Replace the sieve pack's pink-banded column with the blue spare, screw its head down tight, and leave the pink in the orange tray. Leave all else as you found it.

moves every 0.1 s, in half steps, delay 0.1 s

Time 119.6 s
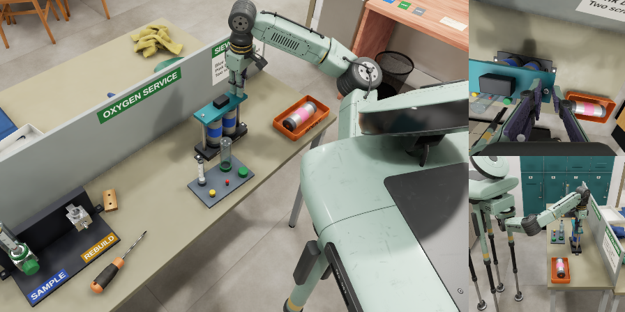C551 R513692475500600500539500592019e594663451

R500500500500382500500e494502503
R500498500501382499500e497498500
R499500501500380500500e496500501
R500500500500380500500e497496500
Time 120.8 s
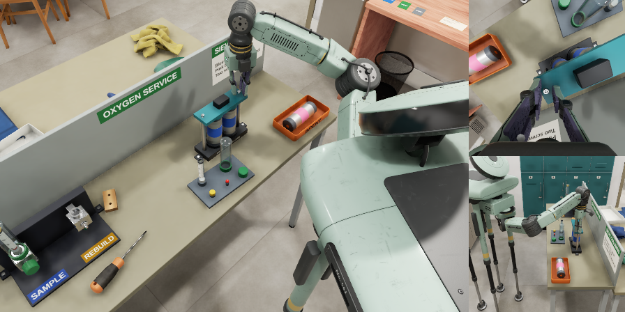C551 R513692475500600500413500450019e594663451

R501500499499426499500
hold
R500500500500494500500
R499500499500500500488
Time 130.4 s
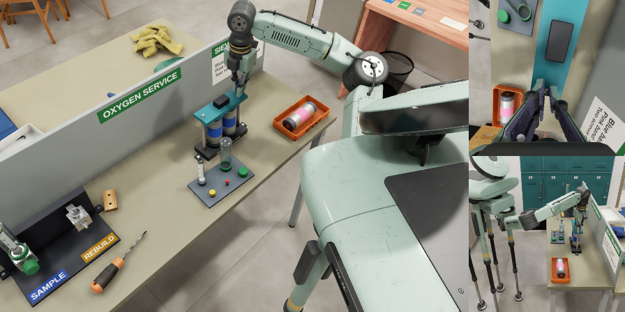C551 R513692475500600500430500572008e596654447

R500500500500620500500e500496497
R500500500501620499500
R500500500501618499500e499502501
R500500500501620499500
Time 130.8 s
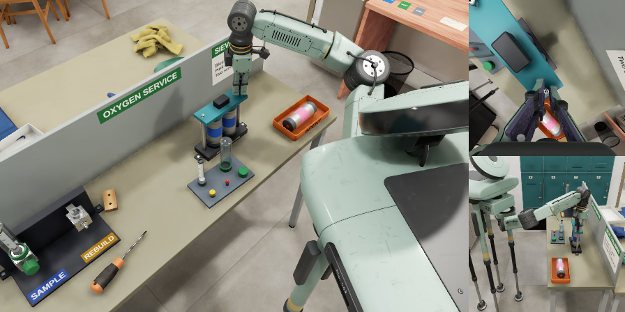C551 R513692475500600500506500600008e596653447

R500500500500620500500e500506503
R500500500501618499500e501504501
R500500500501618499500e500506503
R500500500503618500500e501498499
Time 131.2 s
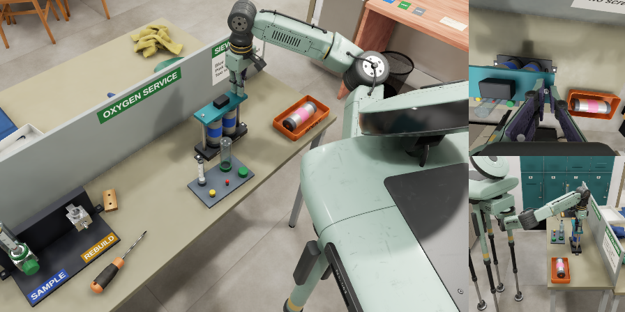C551 R513692475501600500578500562008e596654447

R500500500501618501500
R500500500501622501500e501498499
R499500499500620500500
R499500499500620500500e500504503
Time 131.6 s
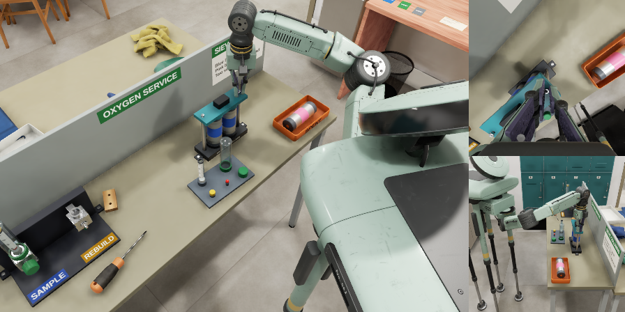C551 R513692475500600500599500483008e596653446

R499500499501616501500
R499500499501618501500e500506503
R499500499500618500500
R499500499500610500511
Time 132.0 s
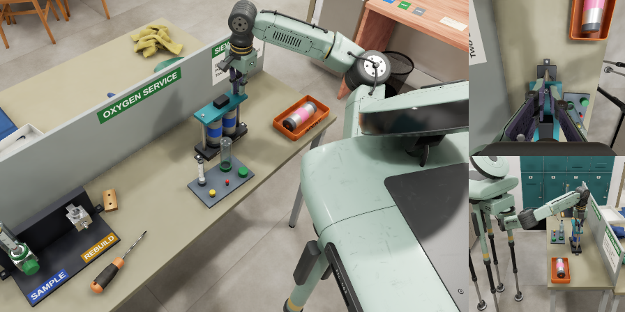C551 R513692474500600500555500416008e596653446

R500500500500572500500
R500500500500530500500
hold
hold
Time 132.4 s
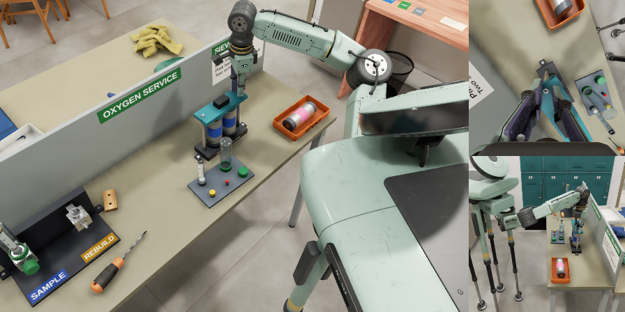C551 R513692474500600501525500403019e596651445

hold
R500502500500490500500
R500500500500452500500e499510507
R500500500499412499500
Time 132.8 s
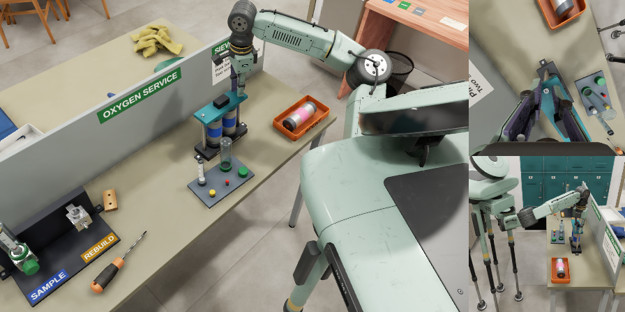C551 R513692474500600500536500407019e596652446

R500498500499386499500
R501500501500382500500e495532517
R501500501500382500500
R501500501500382500500
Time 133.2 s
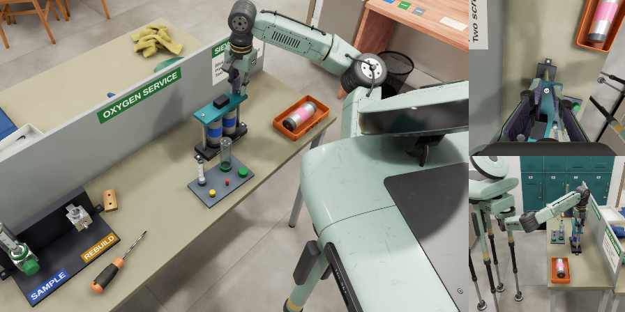C551 R513692474500600500593500462019e595659449

R499500501500382500500e492528514
R499500501501382499500e496516507
R500500500501382499500e497498500
R500500500499380499500e500502500
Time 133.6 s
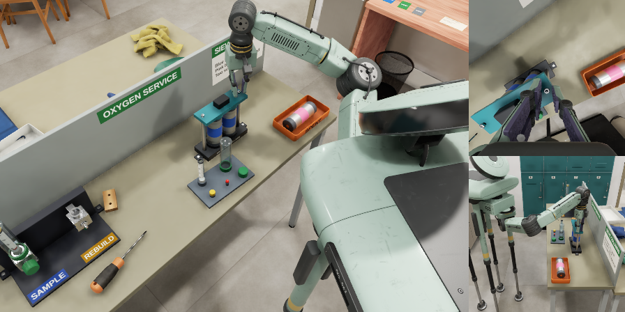C551 R513692475500600501590500544019e594663451

R501500501499384499500e500492497
R499500501500384500500e500500500
R500500500500380500500e499504501
R499500499500380500500e500500500
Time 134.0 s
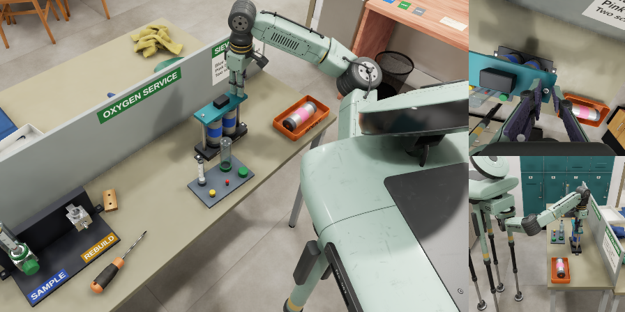C551 R513692475500600500529500596019e594663451

R499500501500382500500e499502501
R500500500500382500500e497496500
R500502500499380499500e497500500
R500500500501382499500e497506503
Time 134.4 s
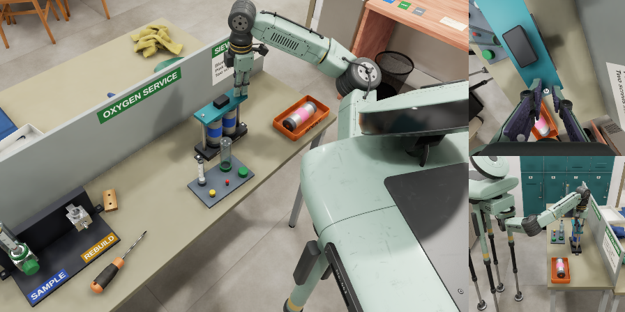C551 R513692475500600500448500586019e594662451

R499500499500382500500e500498500
R499500499500382500500e500498500
R500500500500384500500e500494497
R499502499500384500500e501500499
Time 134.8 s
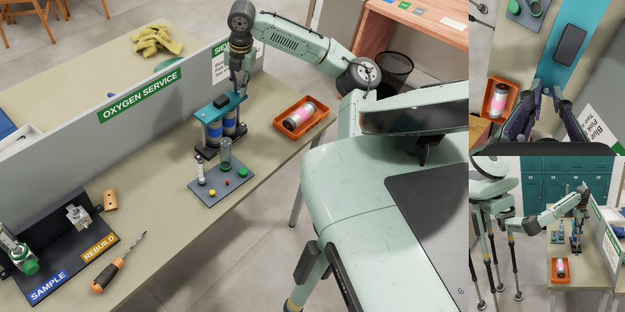C551 R513692475500600500402500519019e594663451

R500504500500382500500e500508503
R500504497499380499500e500498500
R501504499499380499500e500500500
R501504499500388500488
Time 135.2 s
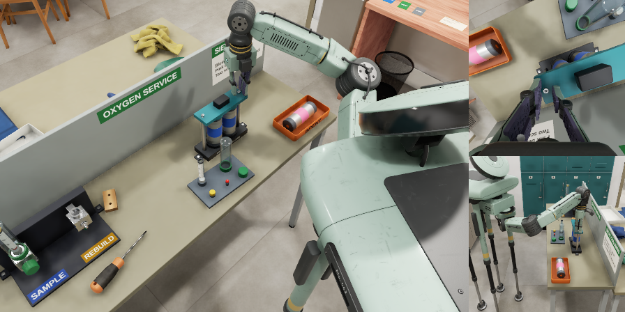C551 R513692474501600500420501441019e594662451

R500504500500428500500
hold
R501502501
hold
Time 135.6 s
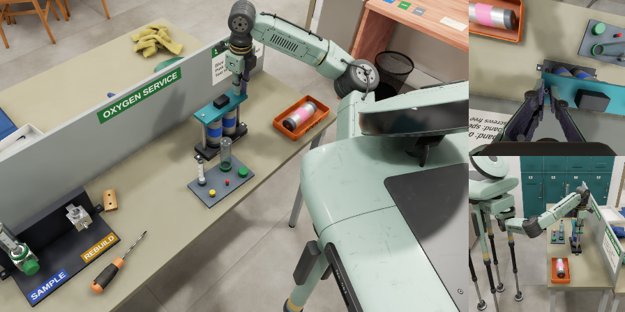C551 R513692474500600500442501418009e594665452

hold
R500502500500500500497
hold
hold
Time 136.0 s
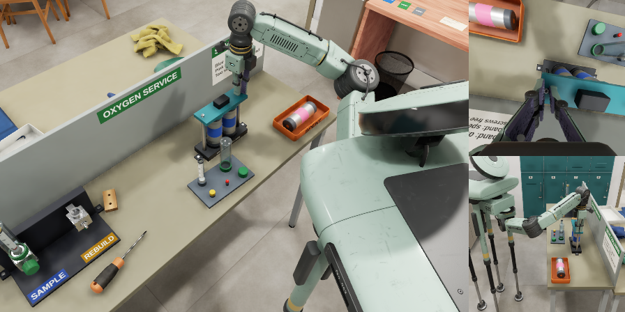C551 R513692474500600501442501418008e594665452

hold
hold
R500502500500546500500e503484494
R499500501500592500500
R499500501500618500500e508468486
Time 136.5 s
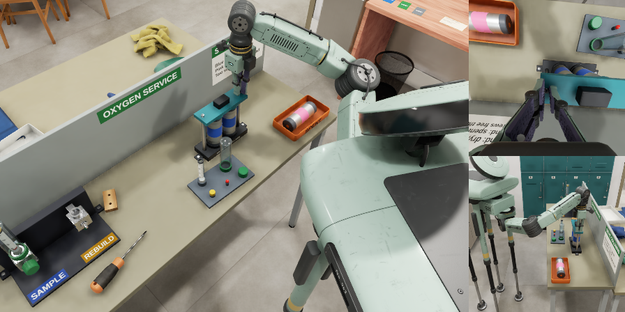C551 R513692474500600501421501439008e594663451

R499500501500620500500
R500500500500616500500e507466484
R500500500500620500500
R500500500500618500500e504464482
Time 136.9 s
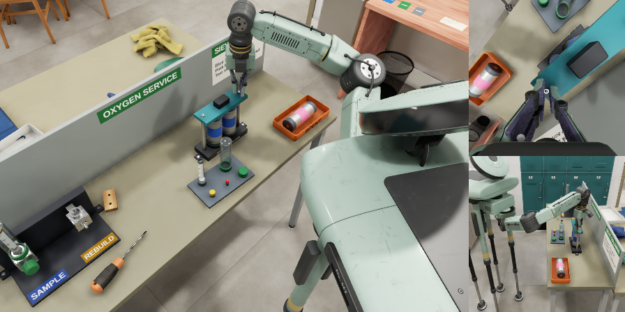C551 R513692475500600500402500518008e595656448

R500500500500618500500e503486491
R500500500500616500500
R500500500501618499500e500506503
R500500500501620499500
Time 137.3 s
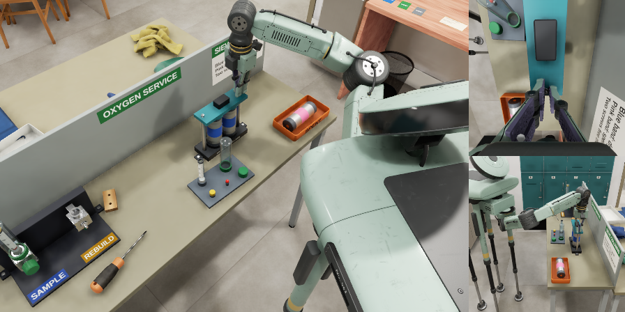C551 R513692475500600500447500585007e596654447

R500500500500618500500e500500500
R500500500501618501500
R500500500501616501500e501502501
R500500500500616500500
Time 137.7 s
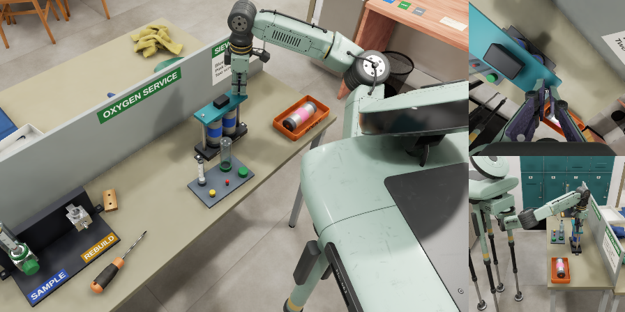C551 R513692475500600500527500596007e596653447

R500500500500618500500e499508504
R500500500501618499500
R500500500500620500500e500506503
R500500500501618501500e501502501
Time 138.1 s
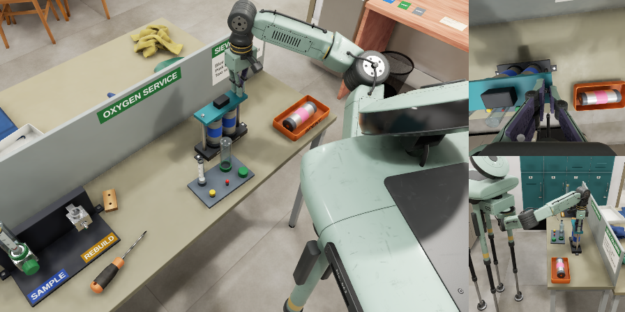C551 R513692475500600500589500545007e596654447

R500500500501620501500
R499500499501618499500e500498497
R499500499500618500500
R499500499500618500500e500506503
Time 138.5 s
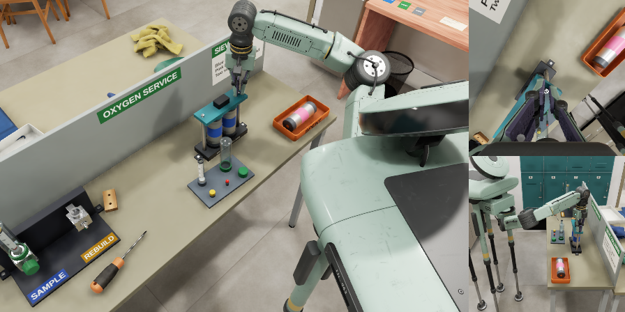C551 R513692474501600500593499464007e596653446

R499500499501618501500
R497500500500616500500e500504503
R499500501501612501512
R499500501500572500500
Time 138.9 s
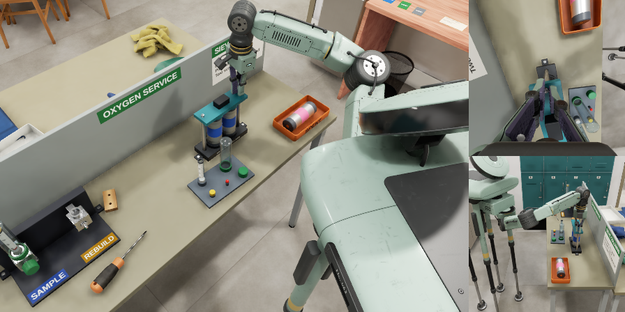C551 R513692474500600500538500407007e596653447

hold
R499502501500504500500
hold
hold
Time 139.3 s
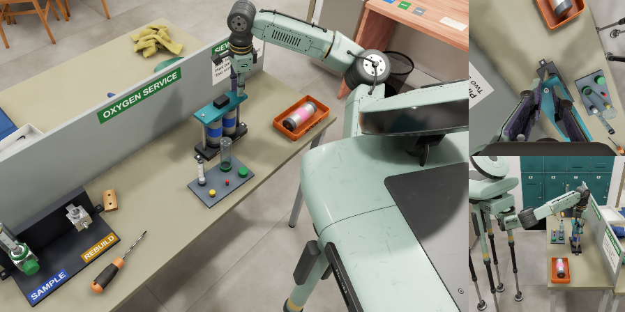C551 R513692474500600500525500403019e596652446

R500502500500492500500
R501500501500454500500
R501500501500412500500
R501498501500388500500e496532516
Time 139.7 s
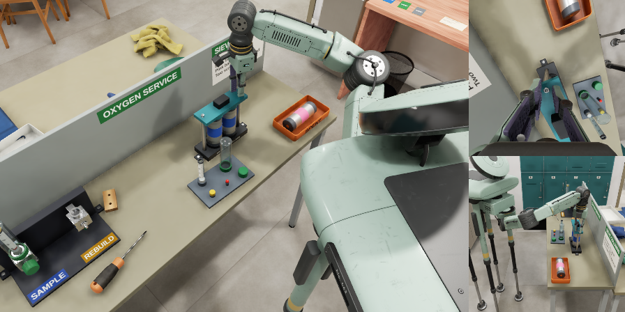C551 R513692474500600500553500415019e596656448

R501500499500382500500
R500498500500380500500e493528513
R501500501501382499500
R500500503500382497500e494520509
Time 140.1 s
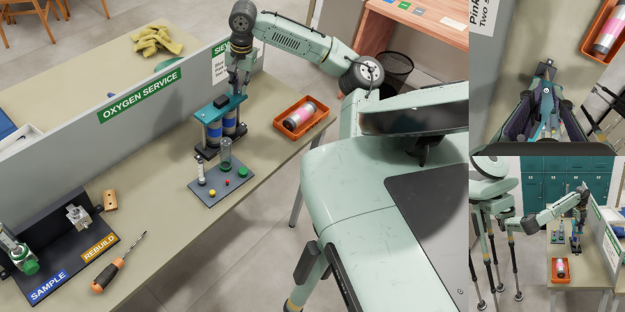C551 R513692475500600500598500483019e595662451

R500500500499382499500e499502501
R500500500499382499500e500500500
R500500500500382500500e500492497
R499502501500382500500e500500500
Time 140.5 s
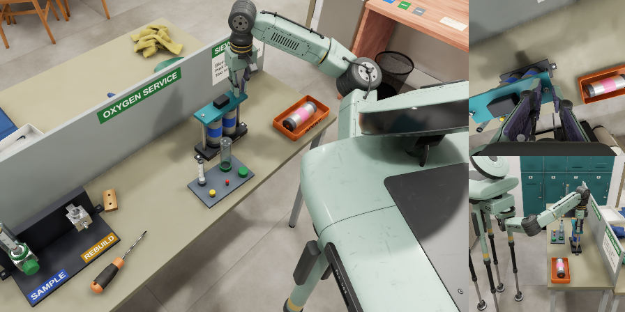C551 R513692475500600500580500561019e594662451

R499500501500382500500e499504501
R499500501500384500500e497498500
R500500500500382500500e499502501
R500498500500382500500e500498500
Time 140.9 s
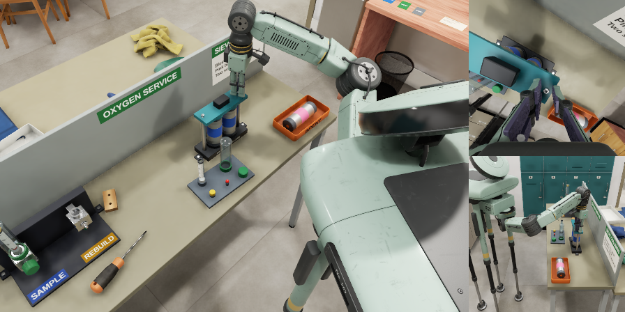C551 R513692475500600500509500600019e594662451

R499500499500382500500e496500501
R500500500501380499500e497498500
R499500499500380500500e500494497
R499500499499382499500e500502500
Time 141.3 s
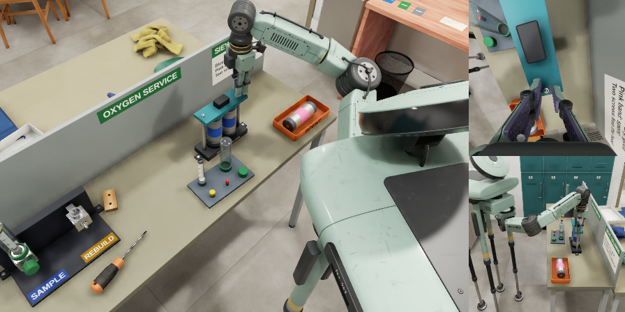C551 R513692475500600500432500573019e594662451

R500500500499382499500e500500500
R500502500500384500500e500500500
R500502500500382500500e500508503
R500504497500380500500e503500500
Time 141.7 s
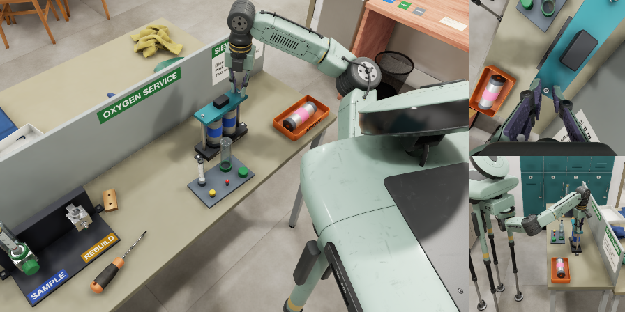C551 R513692475500600500400500500019e594663451

R499504499500380500500e503500500
R501504499500380500500
R501504499499392499500e493524510
R501504501499428499488
